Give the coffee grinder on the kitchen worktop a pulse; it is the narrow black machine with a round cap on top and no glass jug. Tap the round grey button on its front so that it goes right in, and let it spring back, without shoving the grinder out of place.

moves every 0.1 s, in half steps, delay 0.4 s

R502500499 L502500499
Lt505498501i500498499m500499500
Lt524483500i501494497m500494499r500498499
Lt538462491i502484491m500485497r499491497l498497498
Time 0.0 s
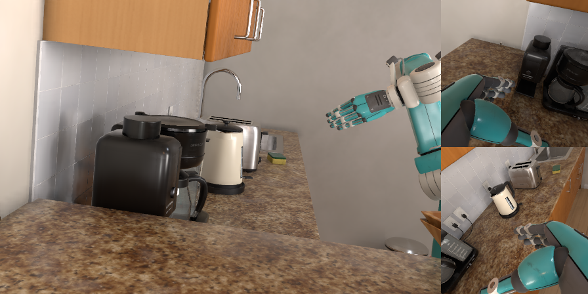C511 R625521614411536473485533593063t510492581i514569582m503570583r492570580l481569568e691538627 L564529511466554577586485549063t510508581i514431582m503430583r492430580l481431568e605508542

Lt534445478i503480486m500474489r498481490l496494496
Lt509440469i503481485m500476486r497481489l493489491
Lt490455473r498484488l494490490
Lt487477486i501496496r499494495l496495495
Lt492493497i500501501m500499500
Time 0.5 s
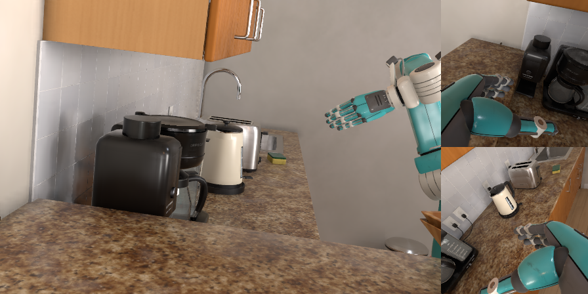C511 R625521614411536473485533593063t510492581i514569582m503570583r492570580l481569568e691538627 L564529511466554577586485549055t540486579i515421577m503420581r491424579l481430567e605508542

Lt497502504i501506506m500518512r500509507
Lt493507509i501513511m501555511r502538513l502517510
Lt488512511i502516511m501571484r504564495l508545505
Lt485512508i501512508m501553464r504558468l511553483
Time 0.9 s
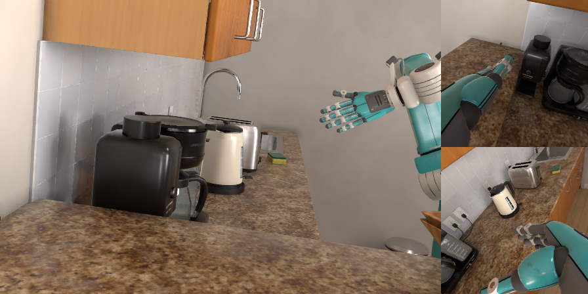C511 R625521614411536473485533593063t510492581i514569582m503570583r492570580l481569568e691538627 L564529511466554577586485549020t541434550i518406565m502400568r489407567l474421559e605508542

Lt488508504i501507504m500523465r503532459l508537468
Lt493504502i500505503l505512471
Lt498502501i500504502l502500487
Lm500500496
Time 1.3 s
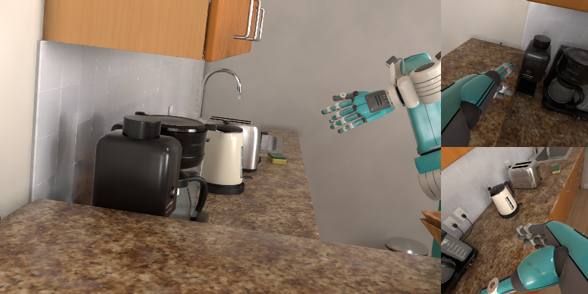C511 R625521614411536473485533593063t510492581i514569582m503570583r492570580l481569568e691538627 L564529511466554577586485549000t534440558i519418575m503451580r491443580l477439569e605508542

L490508499495498503500t500501500l500500499
L472520502485496508500
L450540508474494511500
L432558513466492515500
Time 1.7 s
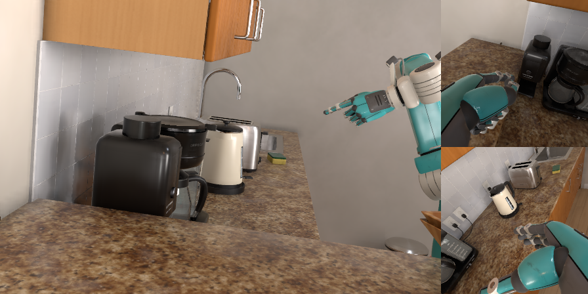C511 R625521614411536473485533593063t510492581i514569582m503570583r492570580l481569568e691538627 L564529511466554577586485549000t522447563i519426580m503474545r494475539l486475537e605508542

L424572518463490519500
L428578519464490517500
R503498497 L432582520464492517500
L434582520464492517500
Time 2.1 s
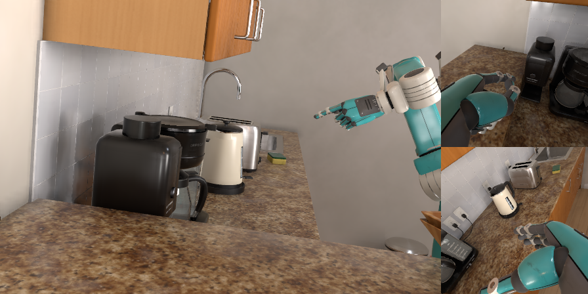C511 R625521614411536473485533593063t510492581i514569582m503570583r492570580l481569568e691538627 L556535513460562567585497553000t522448563i519427580m503474542r494475539l485475536e599513548

L435584523464490517500
L436586525464490517500
L439584524463490519500
L441578523461490520500
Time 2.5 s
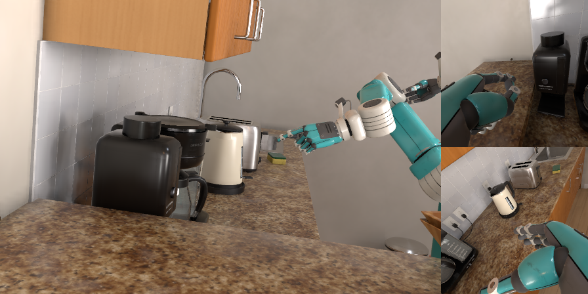C511 R625521614411536473485533593063t510492581i514569582m503570583r492570580l481569568e691538627 L541551516449571549581520556000t522448563i519427580m503474542r494475539l485475536e592523556

L451564517466492517500e506594523
L466544511475494514500e504554507
L482522505485496508500e503526503
Le503510503
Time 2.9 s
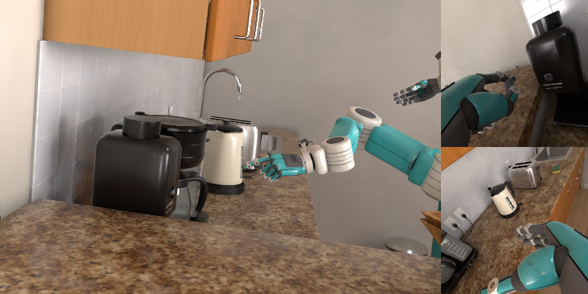C511 R625521614411536473485533593063t510492581i514569582m503570583r492570580l481569568e691538627 L527569521438574524573544552000t522448563i519427580m503474542r494475539l485475536e587545565

hold
L502498499
hold
L490504499
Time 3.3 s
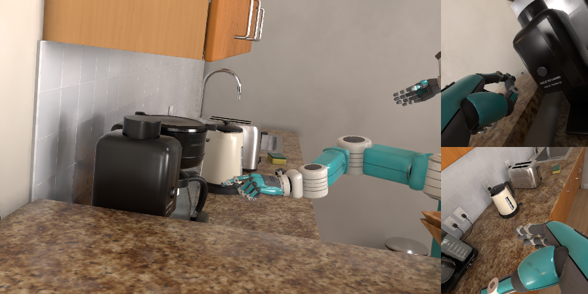C511 R625521614411536473485533593063t510492581i514569582m503570583r492570580l481569568e691538627 L518580524430571506565561545000t522448563i519427580m503474542r494475539l485475536e587559568

L469510499
L451516498
L438520499
L433522501
L432520505
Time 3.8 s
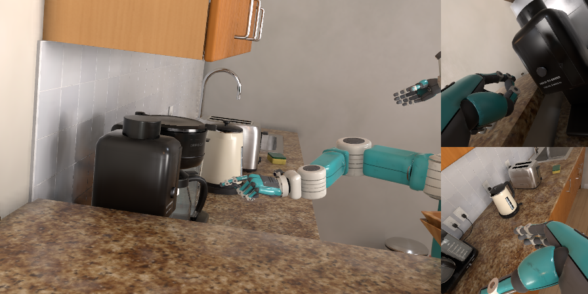C511 R625521614411536473485533593063t510492581i514569582m503570583r492570580l481569568e691538627 L517580524430571506565561545000t522448563i519427580m503474542r494475539l485475536e587559567

L446516507
L465510505
L480504503
L489500503
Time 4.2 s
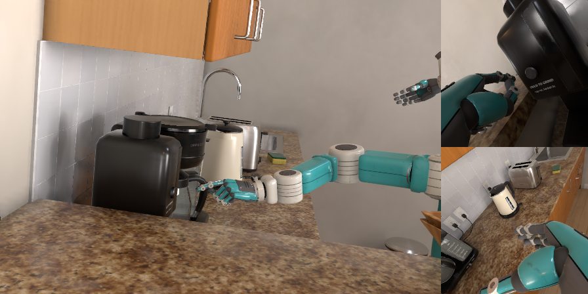C511 R625521614411536473485533593063t510492581i514569582m503570583r492570580l481569568e691538627 L504585524430571506565561545000t522448563i519427580m503474542r494475539l485475536e582563560

L493500502
hold
L504500499
L520496495i501500499
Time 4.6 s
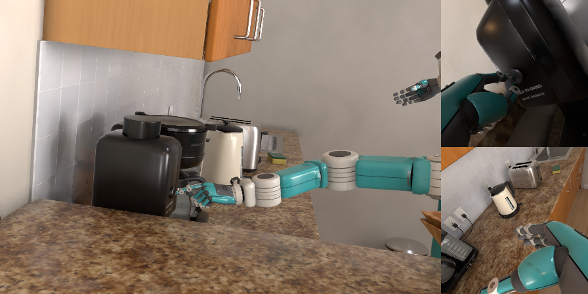C511 R625521614411536473485533593063t510492581i514569582m503570583r492570580l481569568e691538627 L495587525430571506565561545000t522448563i519428580m503474542r494475539l485475536e578565553

L546488491i502499499e517484534
L571480485e526480545
L590474484e532478549
L599470483i500500501
